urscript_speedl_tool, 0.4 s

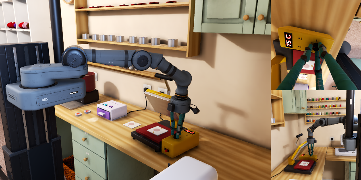R 213 569 1154, -6 100 6, 7 6 -100, 27. Base. Camera 1459, 0 28 96, 100 0 0

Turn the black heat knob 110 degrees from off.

speedl(in_tool([0.000, 0.000, 0.000, 0.00, 0.00, 0.00]), a=5)
rq_move(176)
set_base([0.000, 0.000, 0.000])
